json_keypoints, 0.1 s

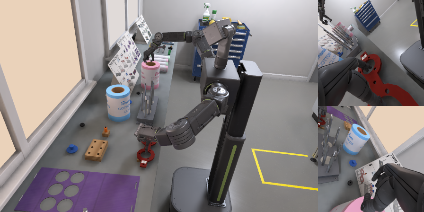R 503 -480 1046, 0 0 -100, 77 64 0, 20, tips 14 16 91, 14 61 91, 5 36 62, -9 33 56, -18 33 50. L 396 202 831, 0 0 -100, 0 100 0, 81, tips 13 8 104, 20 -87 105, 6 -87 106, -8 -34 55, -18 -33 50. Base. Camera 267 1166 1735, 7 -84 -55, -99 -12 5
{"right": {"points": [502.6, -480.1, 1166.4, 487.3, -492.9, 1046.4, 517.9, -467.2, 1046.4], "thumb": [13.8, 16.4, 90.5], "index": [13.9, 61.4, 91.3], "middle": [5.4, 36.5, 62.3], "ring": [-8.6, 33.4, 55.6], "little": [-18.2, 32.9, 49.8]}, "left": {"points": [396.5, 202.3, 951.1, 395.9, 252.7, 831.2, 396.0, 152.1, 831.1], "thumb": [12.7, 8.2, 103.9], "index": [19.9, -87.2, 105.0], "middle": [5.7, -87.4, 105.5], "ring": [-8.2, -33.9, 55.1], "little": [-18.1, -32.6, 50.0]}, "base": [0.0, 0.0, 0.000]}

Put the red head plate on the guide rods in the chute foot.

{"right": {"points": [502.4, -480.2, 1166.4, 486.9, -493.1, 1046.4, 517.9, -467.1, 1046.4], "thumb": [13.4, 15.7, 90.4], "index": [13.5, 61.5, 91.0], "middle": [5.4, 36.5, 61.8], "ring": [-8.7, 34.0, 54.8], "little": [-18.0, 32.9, 49.8]}, "left": {"points": [396.3, 202.2, 941.6, 396.0, 252.7, 821.7, 396.2, 152.1, 821.5], "thumb": [12.8, 8.0, 104.6], "index": [19.9, -87.4, 105.1], "middle": [5.7, -87.6, 105.5], "little": [-17.9, -32.6, 50.1]}, "base": [0.0, -0.1, 0.000]}
